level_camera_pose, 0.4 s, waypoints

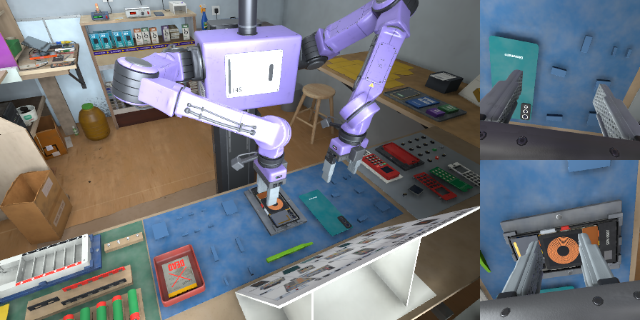R 77 548 526, 0 100 -1, -41 1 91, 45. L 303 528 599, 0 100 0, 92 0 40, 88. Base. Camera 618, 0 62 78, 100 0 0
R519637381500600499459501591045 L576632400500600500592500540088 B500500500

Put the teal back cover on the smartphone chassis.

R495629371500600499460500591058 L567635396499600500592501540088
